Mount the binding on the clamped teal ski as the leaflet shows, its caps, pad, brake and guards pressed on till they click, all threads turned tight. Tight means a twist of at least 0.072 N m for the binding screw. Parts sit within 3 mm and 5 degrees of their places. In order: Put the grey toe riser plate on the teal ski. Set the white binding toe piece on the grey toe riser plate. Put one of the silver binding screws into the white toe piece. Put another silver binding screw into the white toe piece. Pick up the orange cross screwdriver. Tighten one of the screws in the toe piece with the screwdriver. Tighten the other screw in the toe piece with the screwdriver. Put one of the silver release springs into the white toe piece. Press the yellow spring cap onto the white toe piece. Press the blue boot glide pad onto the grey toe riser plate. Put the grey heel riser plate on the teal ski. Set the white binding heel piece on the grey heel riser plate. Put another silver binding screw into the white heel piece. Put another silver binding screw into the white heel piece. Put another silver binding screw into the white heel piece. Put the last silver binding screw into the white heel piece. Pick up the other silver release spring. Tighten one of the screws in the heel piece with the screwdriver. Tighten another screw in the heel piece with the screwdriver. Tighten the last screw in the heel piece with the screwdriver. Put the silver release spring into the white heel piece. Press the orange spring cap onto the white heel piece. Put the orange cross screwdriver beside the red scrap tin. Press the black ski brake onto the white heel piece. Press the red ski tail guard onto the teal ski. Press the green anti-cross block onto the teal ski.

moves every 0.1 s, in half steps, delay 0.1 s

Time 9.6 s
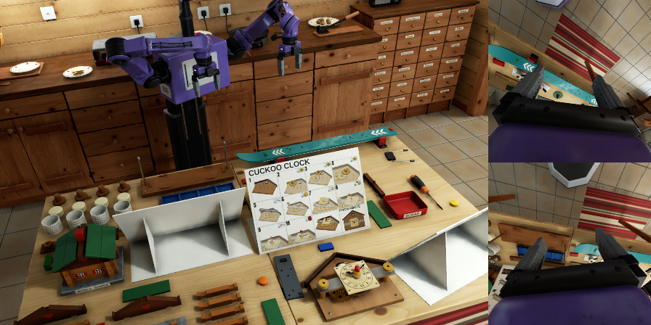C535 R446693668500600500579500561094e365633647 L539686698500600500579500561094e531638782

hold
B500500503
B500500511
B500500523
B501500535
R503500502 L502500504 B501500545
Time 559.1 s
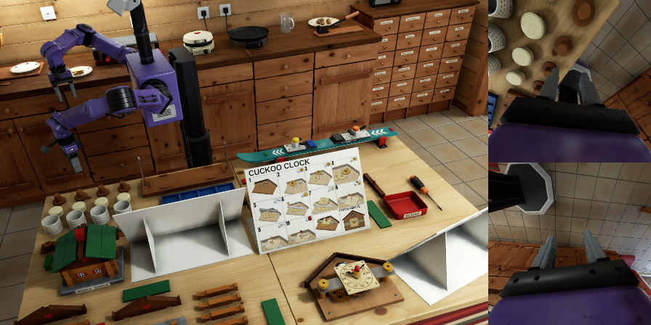C535 R282696678500600500415500447053e286648762 L310738596501600500437500578039e384652573

B512500555
B513500560
B514500565
R503500500 L503500500 B515501570
B516501574
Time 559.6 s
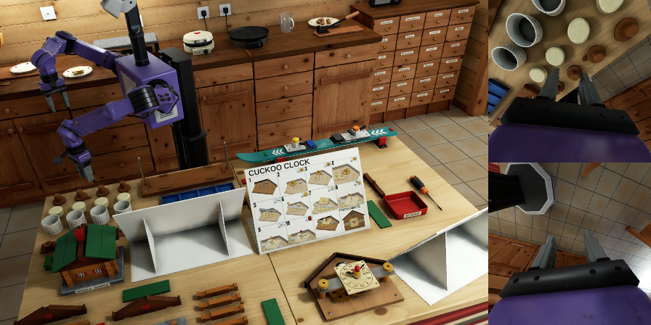C535 R284696650500600500430500429053e267648728 L330738576501600501421500561039e411652572

R501500498 B517501576
L501500498 B517501578
B518501582
B518501584
L503500500500498500500 B518501586
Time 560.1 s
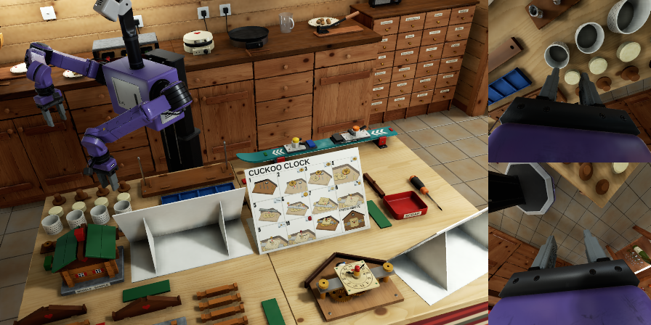C535 R295696616500600500454500411053e256648686 L361738560501600501406500535039e440652579

B518501587
B519501588
B519502588
B519502587
B519502585
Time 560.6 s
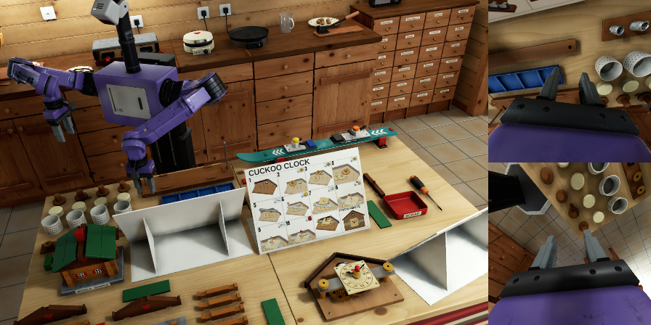C535 R316696588500600500481500402053e258648648 L396739553501600501400500506039e463652592

R502500501 B518502583
L499498502 B517502582
B517502578
B517501575
B516501571
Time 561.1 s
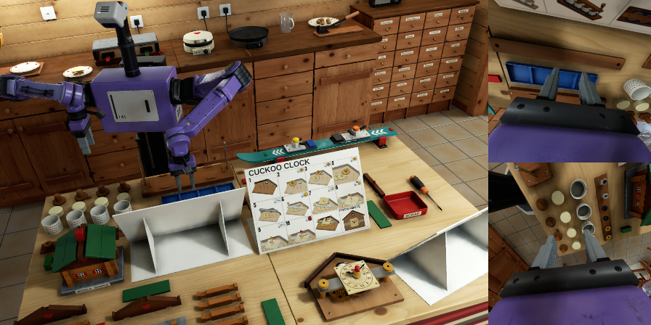C535 R349696565500600500515500401053e276648598 L436738558500600501404500472039e487652619

L498500499 B515501569
B514501565
B513501560
B512501555
B511501550
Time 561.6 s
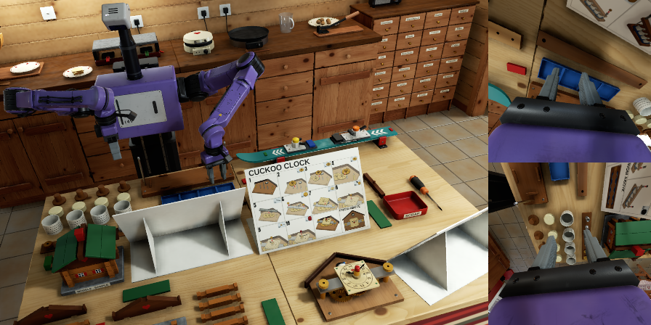C535 R377696555500600500539500408053e297648570 L463738569500600501414500449039e497652641

R497500500 B510501544
B509501538
B507501533
L498500499500502500500 B506501527
R497498500 B504501521
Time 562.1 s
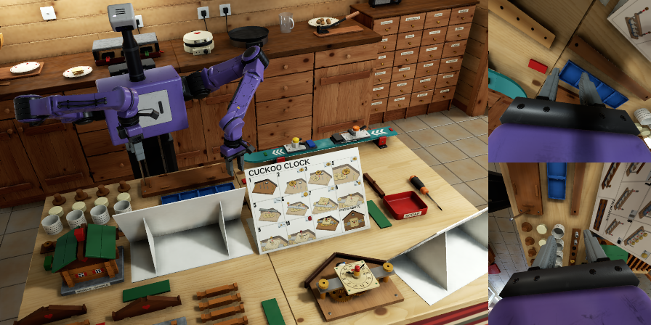C535 R394696552500600500552500414053e310648558 L477739579499600501422500438039e500652653

B503501514
L497498498 B502501508
R497500500
hold
L499500502
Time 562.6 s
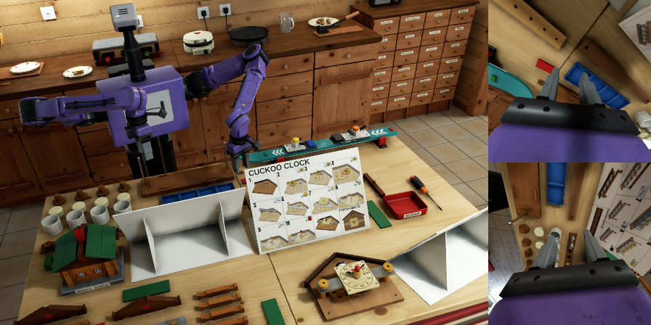C535 R400696552500600500556500417053e316648554 L481738582499600501424500435039e501652657

hold
hold
hold
hold
L506516522500510500531e511504516 B500500500
L512532544500520500500
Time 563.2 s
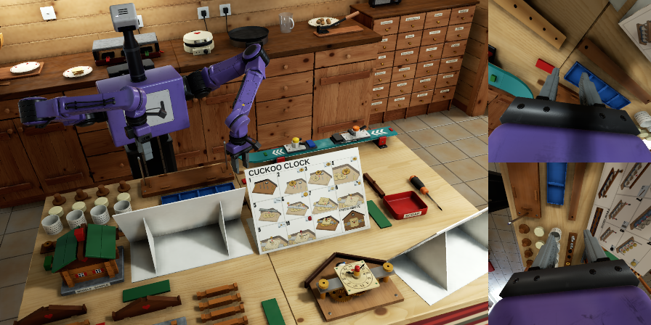C535 R399696552500600500556500417053e316648554 L481738582499600501424500435039e501652657

L518550569500528500500
L523560582498534499500
L525564587498536499500
L522564584498536499500
L515560569500532500500
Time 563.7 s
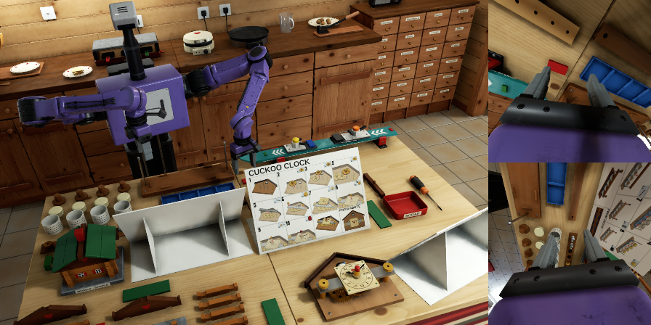C535 R399696552500600500556500417053e316648553 L485748595500600501413500450070e506659669

L510552553500526500500
L506536532500516500500
L504518515
hold
hold
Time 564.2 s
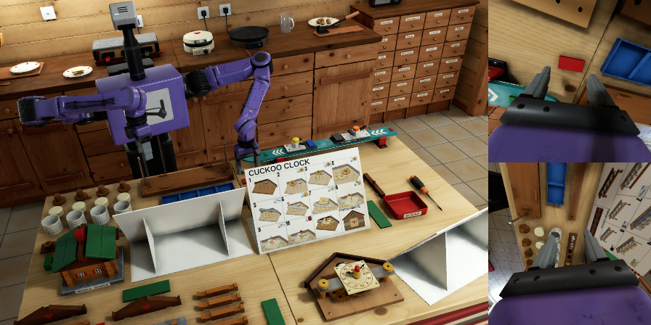C535 R399696552500600500556500417053e316648553 L487758606500600500406500465070e507669680

hold
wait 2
L500498503
L500496503
hold
L499498502
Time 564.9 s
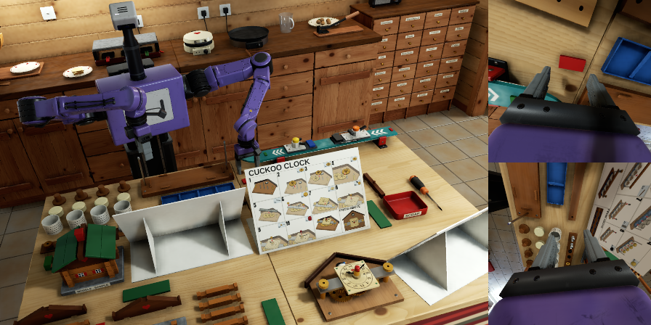C535 R399696552500600500556500417053e316648553 L487757606500600500406500466070e507669680

hold
hold
L500524490500502500500
L500546483e504492455
L500558483
L500554490
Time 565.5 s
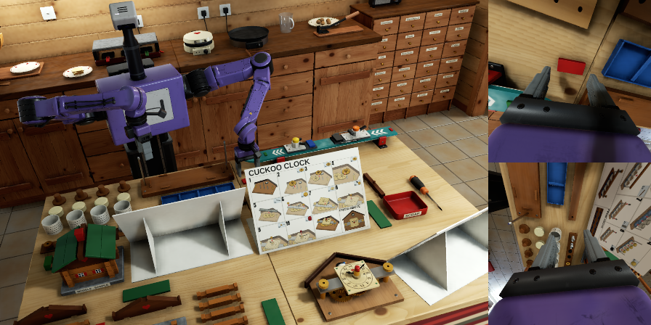C535 R399696552500600500556500417053e316648553 L487762605500600500406500466070e508668677

L498542496
L500532500
L499520502
hold
hold
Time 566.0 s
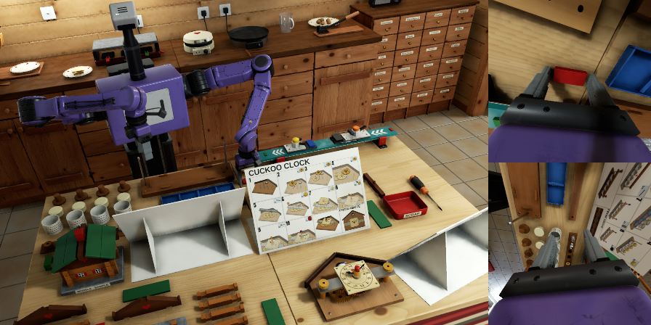C535 R399696552500600500556500417053e316648553 L487769604500600500406500466070e508669671

hold
L500500500
hold
L500500500500500500460
L500500500500500500460
L500500500500500500460
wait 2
L500500500500500500490
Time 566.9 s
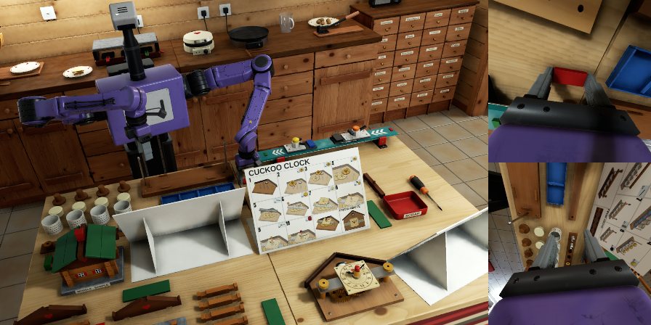C535 R399696552500600500556500417053e316648553 L487770604500600500406500466057e508669671

L500500500500500500490
L500500500500500500490
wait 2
R472510481499528502505 L500470500
R443518462498558503500 L500440500
R417526447499584504500 L498408499e495492549
R405530440498594506500 L497392500e494496551
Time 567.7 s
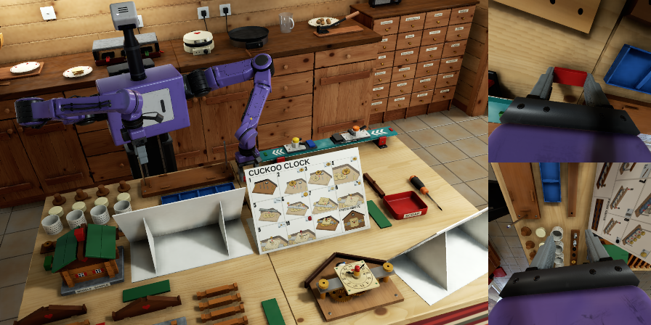C535 R394698548499600500539500408058e312649553 L487764604500600500406500466057e508668673

R400532440500598507500 L497386500e493496545
R403532439500600507500 L500388500e494496538
R403532439500600507500 L500400500e494492528
R403534439502600507500 L500418500
R401534438502600507500 L500446500
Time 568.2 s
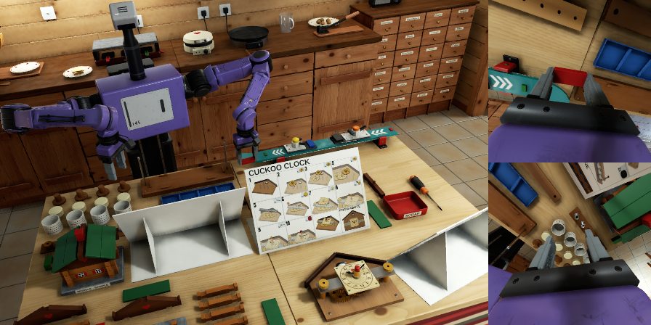C535 R372705535495600502463501407058e294656556 L487740604500600500406500466057e506668684

R401532438504600505500
R403532439504600505500 L500490500
R405532440505600506500
R406532439505600506500
R406532439506600505500
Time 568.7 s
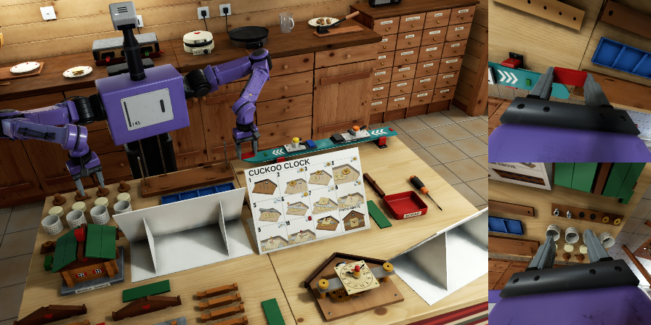C535 R354711523496600509414501449058e285662560 L487737604500600500406500466057e506667684

R406532439506600502500
R406532439506598502500
R406532439504598501500
R409534438504598501500
R409534438506600499500
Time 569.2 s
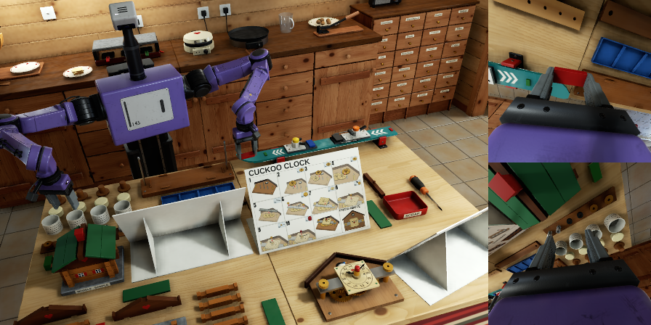C535 R335718510503599514402501518058e277668564 L487737604500600500406500466057e506667684

R410538437506600499500
R413548439504600498500
R422560444504600498500
R437580455502600497500
R454596465504596495500
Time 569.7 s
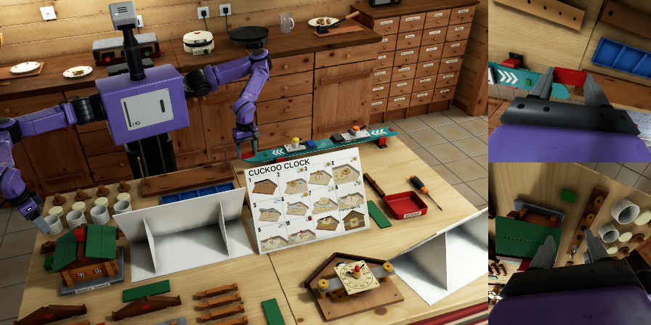C535 R317728497515598512439500579058e273674567 L487737604500600500406500466057e506667684

R473614479501572496500
R487624490500544497500
R497620498498520499500
R500604500
R502568501
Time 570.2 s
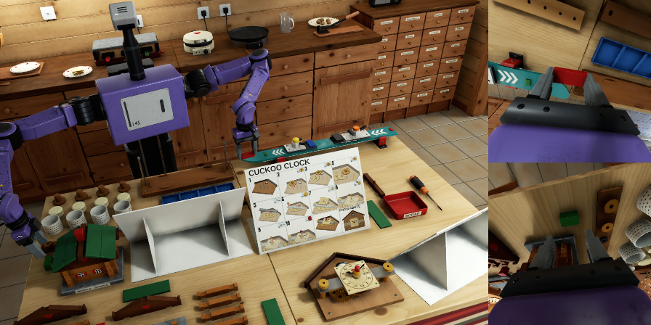C535 R312751494520598506475500597058e272679567 L487737604500600500406500466057e506667684

R503534500
R502512501
R502502501500500500500
hold
R500500500
hold
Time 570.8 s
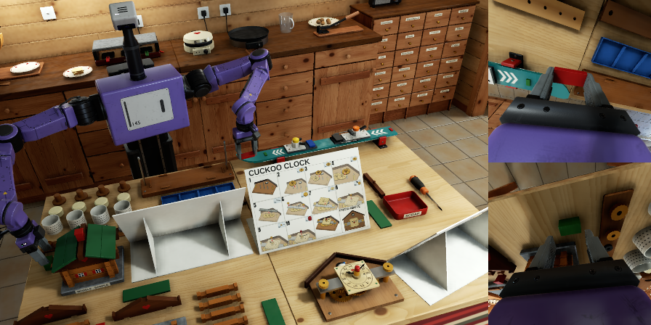C535 R313758494520598505475500597058e273681566 L487737604500600500406500466057e506667684

R499510502
R498526506
R498536506500502500500
R498538503
R499534502
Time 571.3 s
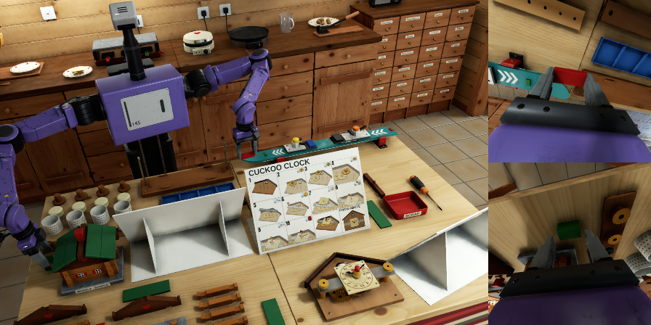C535 R312762494520598505476500597058e273681566 L487737604500600500406500466057e506667684

R499528502
R500518500
R500510500
hold
hold
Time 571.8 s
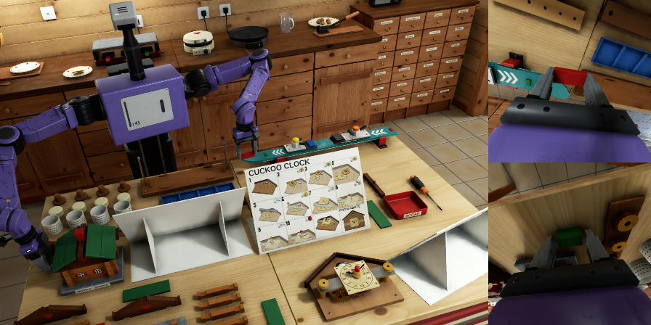C535 R312767494520598505476500597058e274682565 L487737604500600500406500466057e506667684

R500500500
hold
hold
hold
R499498502
R498496503
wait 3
R500500500500500500460
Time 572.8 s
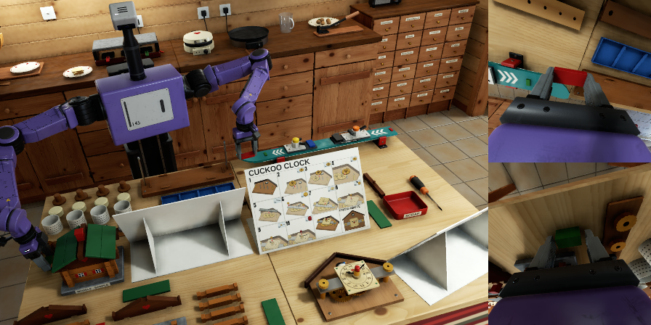C535 R312766495520598505476500597058e273682566 L487737604500600500406500466057e506667684

R500500500500500500460
R500500500500500500460
R500500500500500500490
R500500500500500500490
R500500500500500500490
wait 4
R500464500 L496468479
R500426500 L491436456
